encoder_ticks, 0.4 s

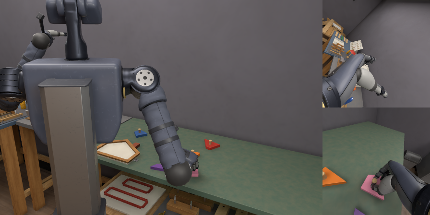R joints -34 18 7 123 -26 -92 130, 251 -455 836, 36 -23 -91, -48 -88 3, 4, tips 15 31 124, 16 57 126, 6 43 73, -10 40 65, -22 40 58. L joints 59 29 -21 129 9 -89 123, 573 187 1445, 82 -57 2, -57 -82 -2, 96, tips 15 12 123, 21 -106 124, 4 -106 125, -13 -107 122, -28 -104 102. Torso joints 799. Base. Camera -853 -199 1515, 94 -9 -32, -9 -100 1
1659,2252,2125,3442,1747,1000,3529,4,15,31,124,16,57,126,6,43,73,-10,40,65,-22,40,58,2718,2379,1807,3519,2148,1034,3447,96,15,12,123,21,-106,124,4,-106,125,-13,-107,122,-28,-104,102,799,0,0,2048

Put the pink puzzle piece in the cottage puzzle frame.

1659,2252,2126,3446,1748,997,3527,0,16,43,121,18,46,122,6,43,69,-10,40,61,-21,41,55,2718,2379,1807,3519,2148,1034,3447,96,15,12,123,21,-106,124,4,-106,125,-13,-107,122,-28,-104,102,799,0,0,2048
